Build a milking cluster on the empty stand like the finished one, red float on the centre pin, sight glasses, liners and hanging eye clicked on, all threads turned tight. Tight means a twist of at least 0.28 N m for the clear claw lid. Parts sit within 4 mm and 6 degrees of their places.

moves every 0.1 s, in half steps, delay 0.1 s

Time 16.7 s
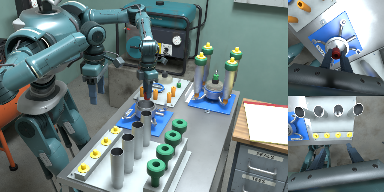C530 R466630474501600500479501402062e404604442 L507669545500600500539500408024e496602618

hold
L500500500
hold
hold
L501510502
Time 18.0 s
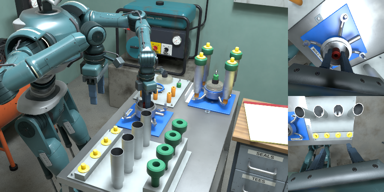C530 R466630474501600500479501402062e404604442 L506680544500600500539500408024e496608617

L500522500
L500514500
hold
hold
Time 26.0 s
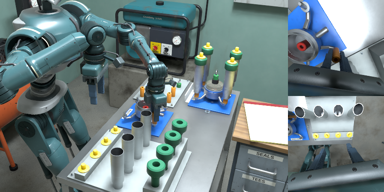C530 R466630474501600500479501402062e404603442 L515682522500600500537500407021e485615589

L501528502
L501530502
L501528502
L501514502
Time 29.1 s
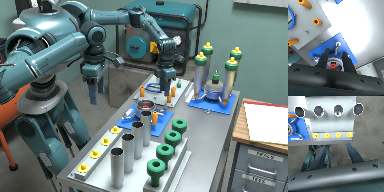C530 R466630474501600500479501402062e404604442 L527670557500600500538500407038e497605623

L533538601e499514577
L528538590e496510566
L520532563
L513522536
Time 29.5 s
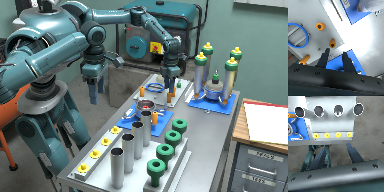C530 R466630474501600500479501402062e404604442 L533677575500600500538500408038e497608639

L507510517
hold
hold
hold
L499512498
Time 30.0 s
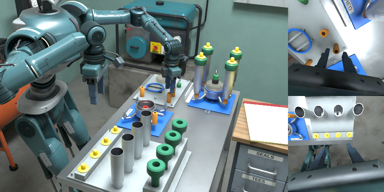C530 R466630474501600500479501402062e404604442 L535680580500600500538500408038e497610643

L499524498
L498538501
L500544500
L500542500
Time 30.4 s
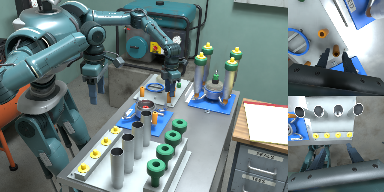C530 R466630474501600500479501402062e404604442 L535685580500600500538500408038e497612642

L499532498
L500516500
hold
hold
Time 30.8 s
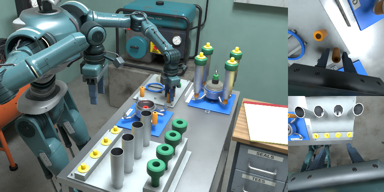C530 R466630474501600500479501402062e404604442 L535691580500600500538500408038e497616641

hold
L500500500500500500462
hold
hold
hold
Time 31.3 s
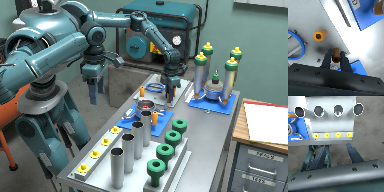C530 R466630474501600500479501402062e404604442 L535691580500600500538500408021e497616641

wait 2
L500498500
L499484498
L499466498e502476499
L496446495
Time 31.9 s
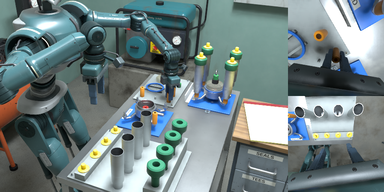C530 R466630474501600500479501402062e404604442 L535690580500600500538500408021e497615641

L486436489
L466436470
L446444451
L430456437
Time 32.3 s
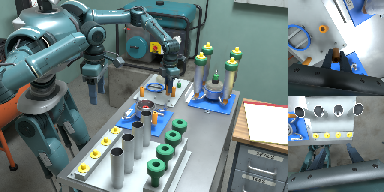C530 R466630474501600500479501402062e404603442 L532678577500600500538500408021e497608642

L424466431500502500500e501474466
L424476431e501476454
L421482429
L419488428501502502500
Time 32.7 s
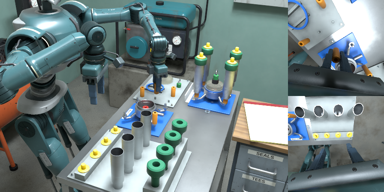C530 R466630474501600500479501402062e404603442 L516670564500600500538500407021e497603635

L419492428
L421496427498502501500
L421502427
L422510431500502500500e488498429
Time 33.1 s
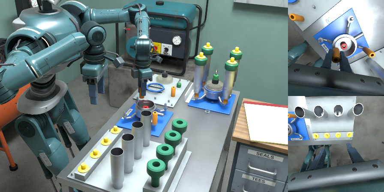C530 R466630474501600500479501402062e404603442 L500668549500600500537500407021e497602623

L429516435
L449522454
L472524475
L489516491
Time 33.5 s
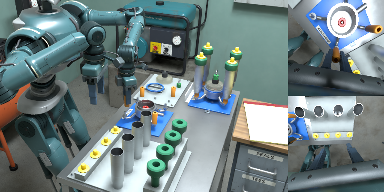C530 R466630474501600500479501402062e404603442 L485671536500600501536501407021e494603609

hold
hold
hold
L502508501
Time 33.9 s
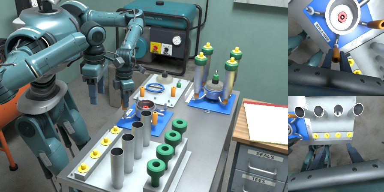C530 R466630474501600500479501402062e404603442 L484673535500600501536500407021e494604608

L502518501
L501524502
L500526500
L500528500
